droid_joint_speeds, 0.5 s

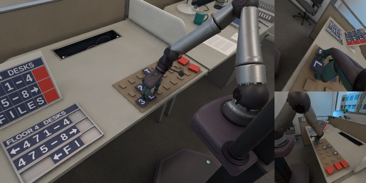R joints 26 54 44 111 6 29 -102, 410 172 25, 0 0 -100, -20 98 0, 47, tips 15 16 124, 24 78 125, 7 78 125, -10 40 66, -21 39 60. Torso joints 629. Base. Camera -141 657 794, 56 -41 -72, -49 -86 10

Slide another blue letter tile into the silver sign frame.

[0.00, 0.00, 0.00, 0.00, 0.00, 0.00, 0.00, 0.75, 0.006, 0.074, -0.019, -0.004, -0.038, -0.006, -0.002, -0.038, -0.010, 0.000, -0.001, -0.004, 0.000, 0.000, -0.004, 0.000, 0.000, 0.000, 0.000]
